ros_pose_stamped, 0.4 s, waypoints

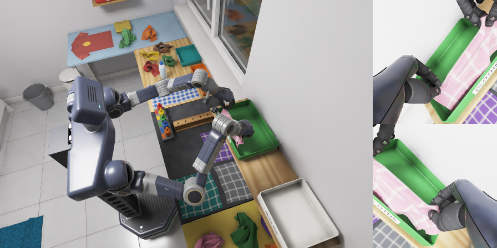R 648 -150 466, 7 1 -100, 98 21 7, 0, tips 17 44 122, 21 57 126, 3 50 122, -10 43 56, -22 42 51. L 646 25 468, 11 0 -99, -92 37 -10, 0, tips 13 -45 124, 20 -57 126, 6 -58 124, -10 -43 56, -22 -42 51. Base. Camera 293 -591 1338, 12 55 -82, 95 -30 -6
right_pose: {position: {x: 0.6485, y: -0.1496, z: 0.4664}, orientation: {x: 0.628, y: 0.777, z: 0.024, w: 0.026}}
right_gripper: {position: 0.0000}
right_thumb: {thumb_x: 0.0169, thumb_y: 0.0444, thumb_z: 0.1217}
right_index: {index_x: 0.0213, index_y: 0.0572, index_z: 0.1258}
right_middle: {middle_x: 0.0034, middle_y: 0.0496, middle_z: 0.1224}
right_ring: {ring_x: -0.0100, ring_y: 0.0429, ring_z: 0.0558}
right_little: {little_x: -0.0220, little_y: 0.0421, little_z: 0.0507}
left_pose: {position: {x: 0.6464, y: 0.0252, z: 0.4680}, orientation: {x: -0.558, y: 0.828, z: -0.029, w: 0.045}}
left_gripper: {position: 0.0000}
left_thumb: {thumb_x: 0.0132, thumb_y: -0.0446, thumb_z: 0.1239}
left_index: {index_x: 0.0201, index_y: -0.0567, index_z: 0.1261}
left_middle: {middle_x: 0.0056, middle_y: -0.0584, middle_z: 0.1236}
left_ring: {ring_x: -0.0100, ring_y: -0.0432, ring_z: 0.0559}
left_little: {little_x: -0.0219, little_y: -0.0418, little_z: 0.0510}
base: {forward: 0.0000, left: 0.0000, turn_left: 0.000}

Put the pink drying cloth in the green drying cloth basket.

right_pose: {position: {x: 0.7013, y: -0.1494, z: 0.3965}, orientation: {x: 0.628, y: 0.777, z: 0.024, w: 0.026}}
right_thumb: {thumb_x: 0.0192, thumb_y: 0.0680, thumb_z: 0.1094}
right_index: {index_x: 0.0197, index_y: 0.0382, index_z: 0.1177}
right_middle: {middle_x: 0.0049, middle_y: 0.0402, middle_z: 0.1174}
right_ring: {ring_x: -0.0102, ring_y: 0.0432, ring_z: 0.0558}
right_little: {little_x: -0.0217, little_y: 0.0421, little_z: 0.0506}
left_pose: {position: {x: 0.6996, y: 0.0253, z: 0.3978}, orientation: {x: -0.572, y: 0.820, z: -0.020, w: 0.030}}
left_thumb: {thumb_x: 0.0197, thumb_y: -0.0764, thumb_z: 0.1067}
left_index: {index_x: 0.0200, index_y: -0.0365, index_z: 0.1171}
left_middle: {middle_x: 0.0052, middle_y: -0.0469, middle_z: 0.1178}
left_ring: {ring_x: -0.0101, ring_y: -0.0435, ring_z: 0.0558}
left_little: {little_x: -0.0214, little_y: -0.0418, little_z: 0.0509}
